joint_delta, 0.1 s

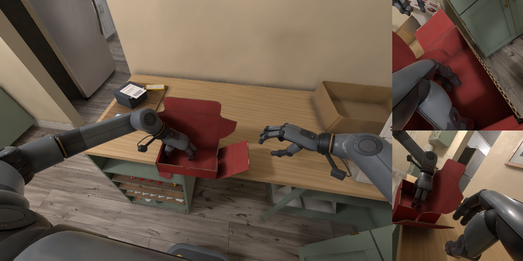R joints 3 59 -9 122 105 -49 -40, 487 -162 944, 10 49 -87, 44 76 48, 41, tips 17 20 123, 26 78 125, 6 78 124, -13 40 66. L joints 27 63 -47 95 -81 53 114, 464 152 818, 1 -1 -100, -14 99 -1, 63, tips 17 -7 123, 27 -86 125, 6 -87 124, -13 -40 67. Torso joints 659. Base. Head 12 50. Camera 123 15 1409, 63 13 -76, 21 -98 0

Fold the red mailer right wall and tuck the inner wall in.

R464444541436591425310502t500496500i500499500m500499500r500501500 L502493491488491502500496t500496501i500499500m500501501r500500499 B500500500
